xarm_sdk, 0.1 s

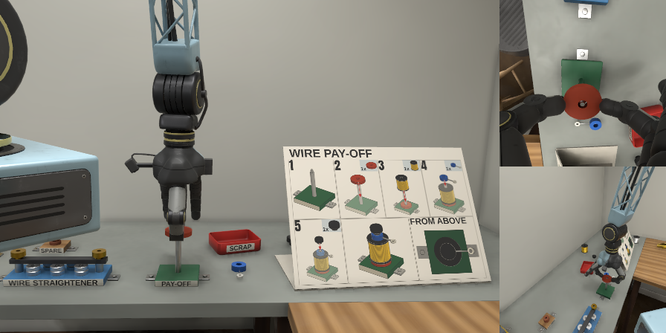R 497 165 99, 2 3 -100, 67 74 3, 44, tips 0 -35 158, 30 111 167, 0 33 160, -30 111 167. Base. Camera -61 -549 389, 72 67 -17, 69 -73 3
arm.set_servo_cartesian([496.7, 165.2, 98.5, 178.2, -0.4, 138.1])
arm.set_gripper_position(247)
arm.move_thumb(0.0, -34.9, 157.6)
arm.move_index(30.3, 110.7, 167.4)
arm.move_middle(0.0, 32.7, 160.0)
arm.move_ring(-30.3, 110.5, 167.4)
base.move(0.0, 0.0, 0.0)

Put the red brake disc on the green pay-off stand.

arm.set_servo_cartesian([496.4, 165.3, 76.5, 178.1, -0.3, 138.1])
arm.set_gripper_position(165)
arm.move_thumb(0.0, -30.9, 156.6)
arm.move_index(30.3, 103.6, 171.7)
arm.move_middle(0.0, 27.2, 159.1)
arm.move_ring(-30.3, 103.3, 171.7)
base.move(0.1, 0.0, 0.0)
